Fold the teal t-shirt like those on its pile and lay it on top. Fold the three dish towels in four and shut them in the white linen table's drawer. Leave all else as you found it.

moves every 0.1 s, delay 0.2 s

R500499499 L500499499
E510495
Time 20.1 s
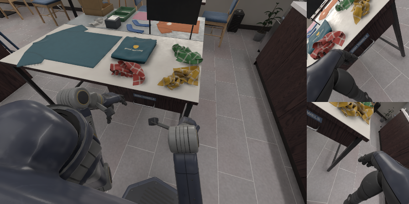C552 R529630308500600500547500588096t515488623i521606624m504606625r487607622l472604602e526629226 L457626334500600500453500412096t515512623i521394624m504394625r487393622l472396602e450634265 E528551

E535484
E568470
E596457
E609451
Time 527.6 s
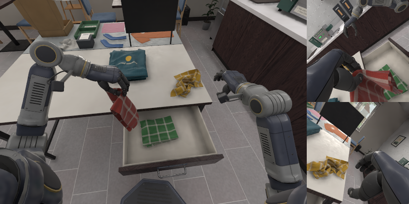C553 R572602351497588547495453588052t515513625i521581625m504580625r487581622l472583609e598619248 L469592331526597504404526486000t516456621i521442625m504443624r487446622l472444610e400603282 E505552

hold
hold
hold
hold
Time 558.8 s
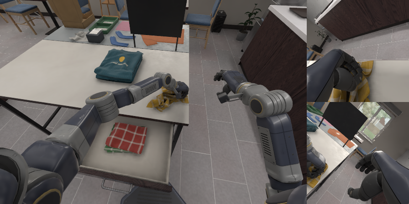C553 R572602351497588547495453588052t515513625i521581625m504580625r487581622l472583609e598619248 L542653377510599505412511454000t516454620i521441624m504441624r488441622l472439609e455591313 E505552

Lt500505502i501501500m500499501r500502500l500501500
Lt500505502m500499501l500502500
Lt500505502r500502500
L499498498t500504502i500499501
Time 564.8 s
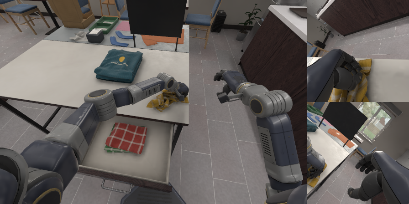C553 R572602351497588547495453588052t515513625i521581625m504580625r487581622l472583609e598619248 L541653376503600508414507450000t516453620i521440625m504442623r488443621l473441609e454589314 E505552

L502488497502500496500t501490496m500503499l500501500
L504486496502500494500
L506486495502500493500i499511496
L508488495502501493500i499512496r500501500l500501500
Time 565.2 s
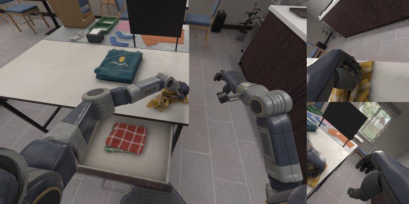C553 R572602351497588547495453588052t515513625i521581625m504580625r487581622l472583609e598619248 L542650375507599510414511450000t516453621i522440625m505443623r488445621l472442609e452588315 E505552

L510490495502501493500
L511491494502500493500m500503499
L512492494502500493500
L512495494502500493500
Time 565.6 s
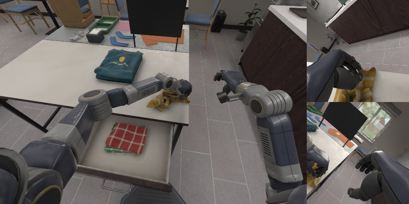C553 R572602351497588547495453588052t515513625i521581625m504580625r487581622l472583609e598619248 L546645374518598513415521451000t516453621i522440625m504443624r488445621l472443609e450590314 E505552

L513499493502500494500t501489495
L514502493503500495500
L514504494503500496500m500501500e509503498
L513505494502500496500
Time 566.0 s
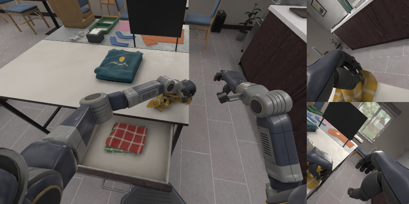C553 R572602351497588547495453588052t515513625i521581625m504580625r487581622l472583609e598619248 L552643372526595515418530452000t516453621i522440625m504445623r488446621l472444609e450593313 E505552

L511506494502500496500r500501500l500501500
L510508494503500496500
L509509495503500496500
L508511495502500496500
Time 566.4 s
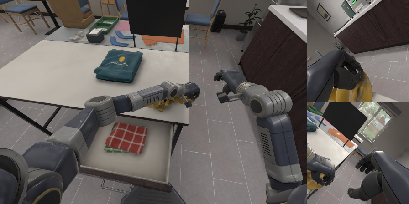C553 R572602351497588547495453588052t515513625i521581625m504580625r487581622l472583609e597619248 L559646370533593519420538453000t516453621i522440625m504446623r488446621l472444609e454595312 E505552

L505510496
L502508497501499498500
L501503497
hold
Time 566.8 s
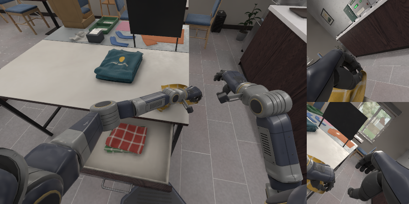C553 R572602351497588547495453588052t515513625i521581625m504580625r487581622l472583609e597619248 L563650369537590522422543454000t516453621i522440625m504446623r488446621l472444609e457599309 E505552

hold
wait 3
L499498498
hold
hold
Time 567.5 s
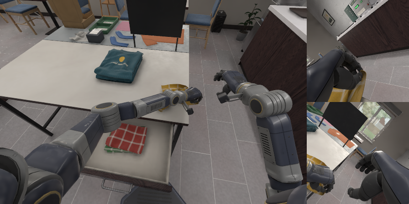C553 R572602351497588547495453588052t515513625i521581625m504580625r487581622l472583609e597619248 L564651368538590522423544454000t516453621i522440625m504446623r488446621l472444609e457600308 E505552

L499499498
hold
L501498499t501491496
L505498500t500499500i499508498m500499501r500498500l500498500
L508497502t499513503i499499500m500492502r500491500l501493500
L509495503t499517503i499497500m500491502l500492500
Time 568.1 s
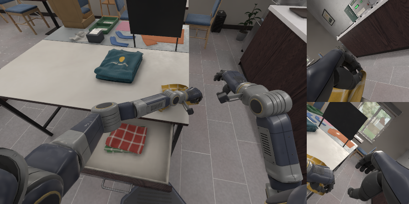C553 R572602351497588547495453588052t515513625i521581625m504580625r487581622l472583609e598619248 L564651368538590522423544454000t516453621i522440625m504446623r488446621l472444609e458599309 E505552

L507492502t499520503i499493500m500490501r500490500l500493500
L503490500t499515501i500491500m500491500r500490500l500489500
L499487499500500501500t500507500i500494500m500494500r500494500l500492500e498489507
L496482498t500506500i500493500m500493500r500493500l500491500e493485510
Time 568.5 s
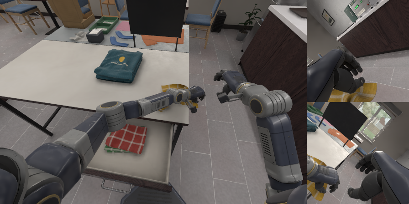C553 R572602351497588547495453588052t515513625i521581625m504580625r487581622l472583609e597619248 L568650370538590522423544454016t515468624i521437625m504437625r488437621l473437609e462598309 E505552

L490474496499501502500r500495500
L481467493498500503500
L475466491498499503500
L473471491498499503500
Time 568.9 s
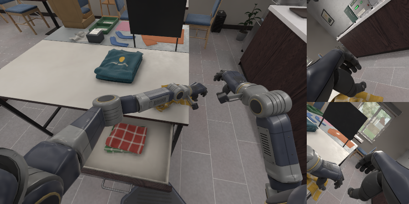C553 R572603351497588547495453588052t515513625i521581625m504580625r487581622l472583609e597619248 L566642370536591521422542454034t515478624i521428625m504428625r488428621l472426610e459592312 E505552

L473476492498499502500r500501500
L473481492498499502500
L472484492499499501500t500499500i500501500m500501500e472495500
L470484492499498501500t500499500
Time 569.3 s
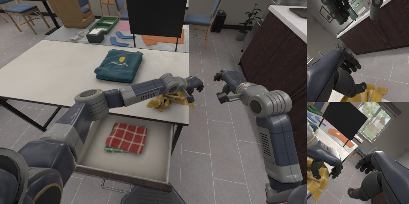C553 R572603351497588547495453588052t515513625i521581625m504580625r487581622l472583609e597619248 L555630367532593520421538452036t515479625i521427625m504427625r488427621l472425609e445589315 E505552

L468485493499498501500l500501500
L468485493499498501500
L467487493t500499500i500501500m500501500r500501500
L466487493500498501500e471495492
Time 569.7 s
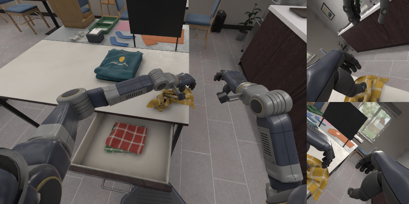C553 R572602351497588547495453588052t515513625i521581625m504580625r487581622l472583609e598619248 L542623363530593519422536449035t515478625i521428625m504428625r488427621l472425609e432588313 E505552

L464488493499498501500t500496499i500502500r500501500l500501500
L463489493499498501500t500499500i500501500
L462491493499498501500m500501500r500501500
L461492493499498501500e470495484
